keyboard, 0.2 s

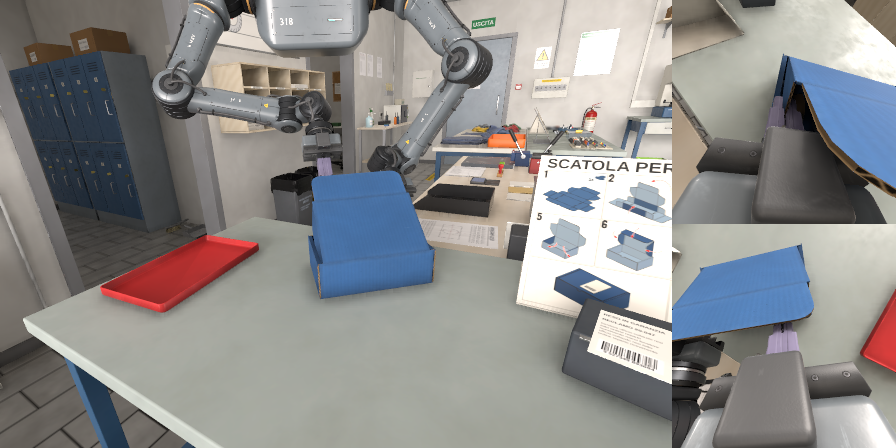R -29 179 772, 12 83 -55, -98 0 -20, 2. L 161 271 737, 18 56 -81, -97 -4 -24, 6. Base. Camera 377, -1 35 94, 100 4 0

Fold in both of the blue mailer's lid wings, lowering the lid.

R> d20 r23 w13 i2 j1 x2 L> x6
